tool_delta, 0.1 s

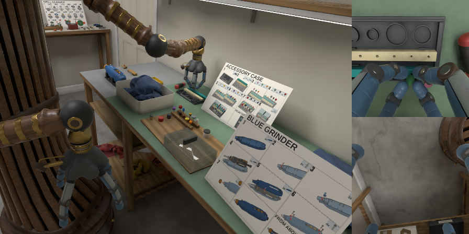R -231 606 541, 0 100 0, 34 0 94, 195, tips 0 -110 179, 109 0 179, 0 109 179, -109 0 179. L 164 614 1495, 0 100 -2, -98 1 19, 19, tips 0 19 178, 19 0 178, 0 -19 178, -19 0 179. Base. Camera 663, 4 50 87, 100 -7 0

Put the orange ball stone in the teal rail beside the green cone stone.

R500500500500500500500 L501499490500500500505t500503500i503500501m500497500r497500500 B500500500
